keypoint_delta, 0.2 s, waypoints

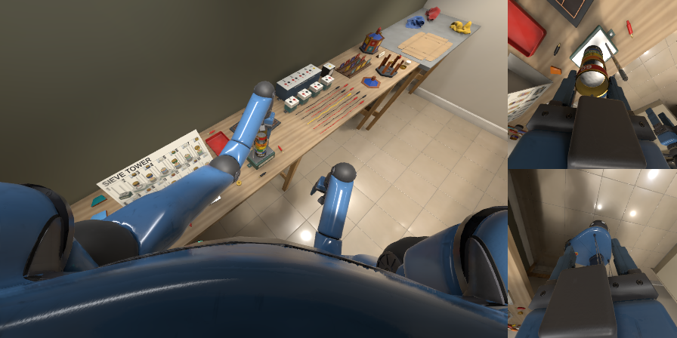R 309 741 270, 0 100 0, 88 0 -47, 69. L 37 624 540, -1 100 1, 97 1 -25, 58. Base. Camera 840, 0 87 48, 100 0 0

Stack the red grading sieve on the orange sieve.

R500500500 L501506499493500505511501496 B500500500
